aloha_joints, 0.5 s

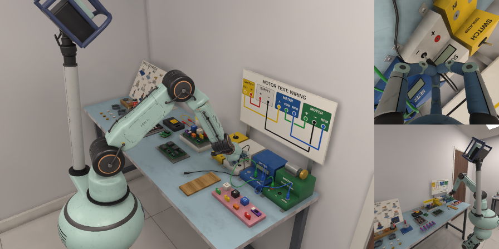R joints 12 40 108 121 27 -145, 623 -42 89, 67 24 -70, 67 21 71, 2, tips 0 -8 129, 9 3 132, -9 3 132. Torso joints 299. Base. Camera -311 -998 998, 48 73 -48, 83 -56 -2
[0.212, 0.699, 1.880, 2.119, 0.477, -2.536, 0.01, 0.000, -0.008, 0.129, 0.009, 0.003, 0.132, -0.009, 0.003, 0.132, 0.299, 0.000, 0.000, 0.000]

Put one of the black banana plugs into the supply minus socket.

[0.213, 0.724, 1.843, 2.065, 0.467, -2.472, 0.00, 0.000, -0.007, 0.129, 0.000, 0.000, 0.126, -0.001, 0.001, 0.126, 0.299, 0.000, 0.000, 0.000]
